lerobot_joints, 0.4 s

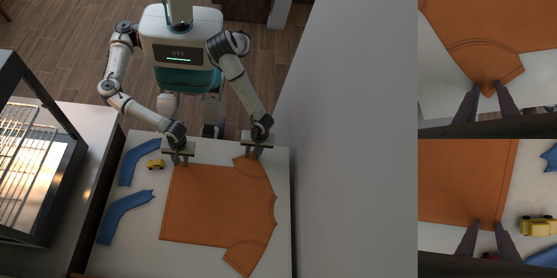R joints 89 0 -91 67 -91 88 -113, 496 48 744, 1 0 -100, 1 -100 0, 34. L joints 132 -13 147 109 50 44 125, 421 351 744, 0 0 -100, 1 -100 0, 35. Torso joints 195. Base. Camera 979 208 1829, -49 -4 -87, -11 99 1
{"right_j1.pos": 88.8, "right_j2.pos": -0.2, "right_j3.pos": -91.3, "right_j4.pos": 66.9, "right_j5.pos": -90.9, "right_j6.pos": 88.3, "right_j7.pos": -113.2, "right_grip.pos": 27, "left_j1.pos": 131.9, "left_j2.pos": -13.4, "left_j3.pos": 147.1, "left_j4.pos": 108.7, "left_j5.pos": 50.2, "left_j6.pos": 44.2, "left_j7.pos": 124.6, "left_grip.pos": 28, "t1.pos": 194.5, "forward.pos": 0.0, "left.pos": 0.0, "turn_left.pos": 0.0}

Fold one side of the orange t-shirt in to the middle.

{"right_j1.pos": 88.4, "right_j2.pos": -0.7, "right_j3.pos": -91.5, "right_j4.pos": 66.3, "right_j5.pos": -91.0, "right_j6.pos": 88.0, "right_j7.pos": -113.3, "right_grip.pos": 19, "left_j1.pos": 131.6, "left_j2.pos": -13.2, "left_j3.pos": 147.3, "left_j4.pos": 108.6, "left_j5.pos": 50.5, "left_j6.pos": 43.9, "left_j7.pos": 124.4, "left_grip.pos": 20, "t1.pos": 194.1, "forward.pos": -0.2, "left.pos": 0.0, "turn_left.pos": 0.0}
